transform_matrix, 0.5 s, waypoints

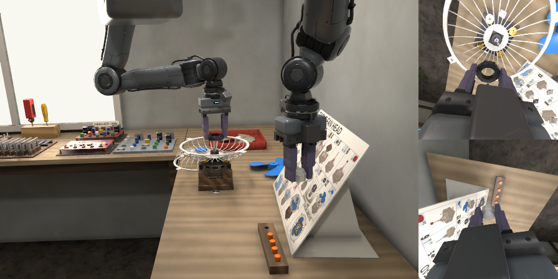R 250 -360 207, 0 0 -100, -100 2 0, 30. L 228 72 197, -1 0 -100, 99 -12 0, 51. Base. Camera -157 -940 473, 33 91 -26, 94 -35 -4
right matrix: -0.020 -1.000 -0.005 0.250 -1.000 0.020 0.000 -0.360 0.000 0.005 -1.000 0.207; gripper: 0.030
left matrix: 0.124 0.992 -0.005 0.228 0.992 -0.124 -0.003 0.072 -0.003 -0.005 -1.000 0.197; gripper: 0.051
base: 0.000 0.000 0.000

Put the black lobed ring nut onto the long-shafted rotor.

right matrix: -0.019 -1.000 -0.005 0.250 -1.000 0.019 -0.001 -0.360 0.001 0.005 -1.000 0.207; gripper: 0.000
left matrix: -0.528 0.850 -0.005 0.245 0.850 0.528 0.001 0.128 0.003 -0.003 -1.000 0.197; gripper: 0.036
